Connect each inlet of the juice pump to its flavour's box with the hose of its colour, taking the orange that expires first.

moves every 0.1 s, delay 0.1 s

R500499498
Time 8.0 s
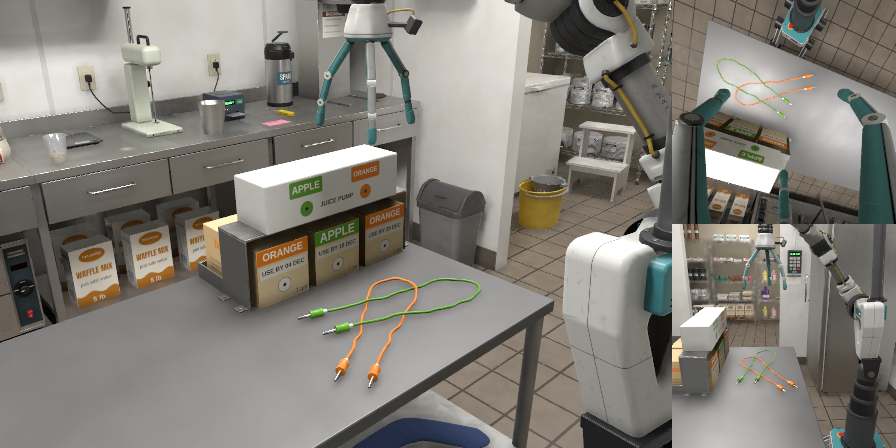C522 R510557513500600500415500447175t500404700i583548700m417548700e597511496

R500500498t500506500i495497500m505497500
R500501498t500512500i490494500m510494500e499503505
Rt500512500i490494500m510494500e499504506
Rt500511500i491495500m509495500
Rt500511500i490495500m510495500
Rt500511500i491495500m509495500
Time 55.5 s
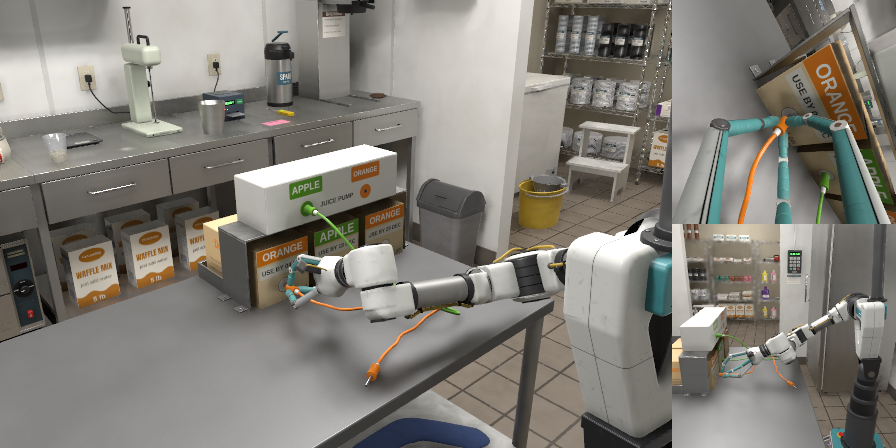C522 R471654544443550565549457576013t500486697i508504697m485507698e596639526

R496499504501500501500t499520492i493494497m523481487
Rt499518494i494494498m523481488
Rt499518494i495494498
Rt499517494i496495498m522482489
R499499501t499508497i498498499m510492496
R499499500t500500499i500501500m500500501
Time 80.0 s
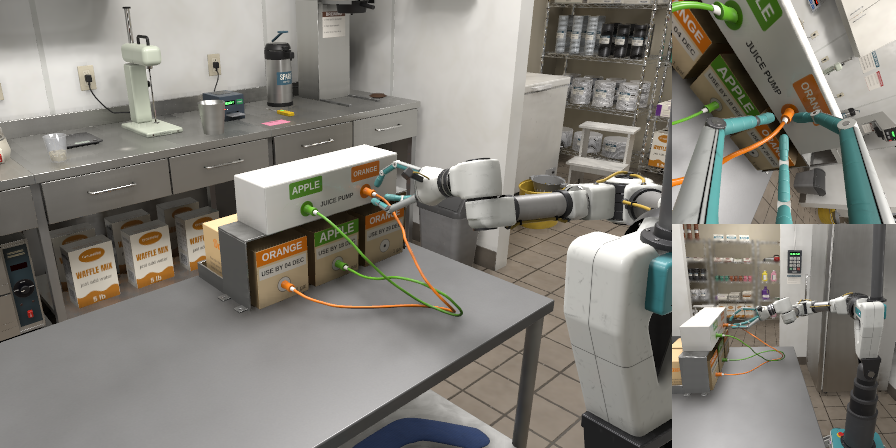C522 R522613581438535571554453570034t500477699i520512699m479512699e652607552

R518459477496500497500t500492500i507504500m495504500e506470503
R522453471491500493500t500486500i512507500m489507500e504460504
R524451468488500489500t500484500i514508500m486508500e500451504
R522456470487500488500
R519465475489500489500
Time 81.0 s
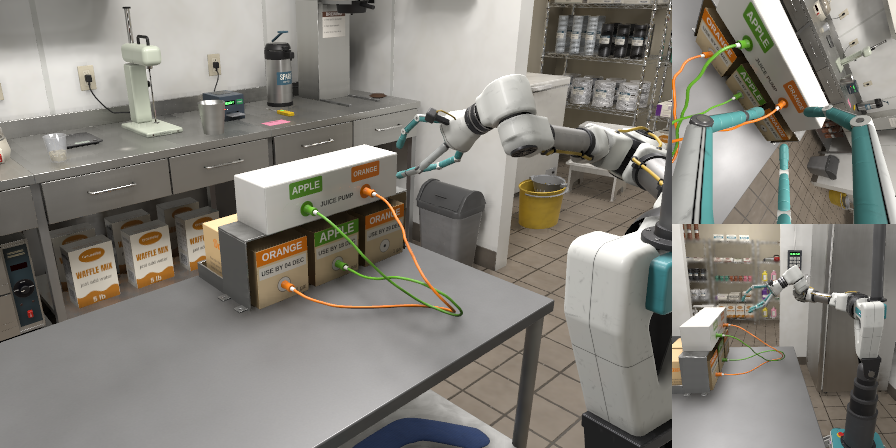C522 R536589566446557562547459579069t500459700i535521699m464520699e652583554

hold
hold
hold
hold
hold
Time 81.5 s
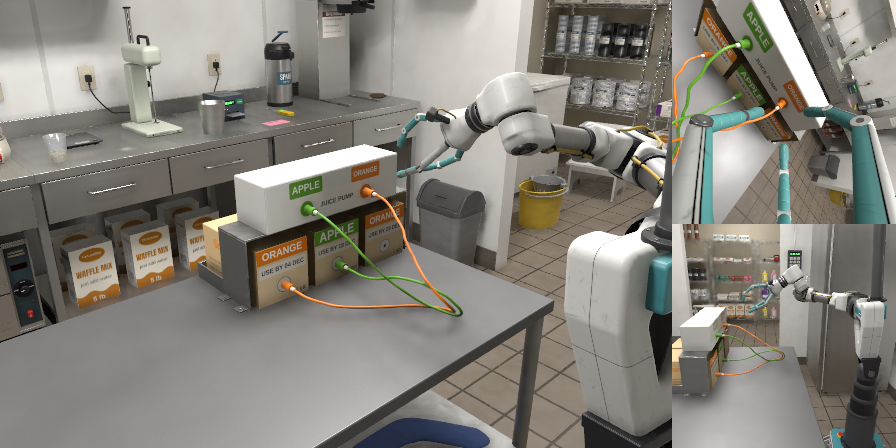C522 R536589566446557562547460579069t500459700i535521699m464520699e652583554

hold
hold
hold
hold
hold
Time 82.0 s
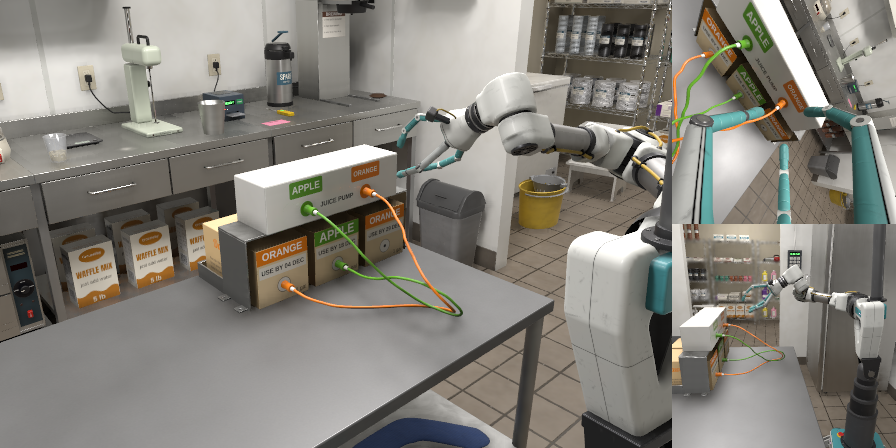C522 R536589566446557562547459579069t500459700i535521699m464520699e652583554

done
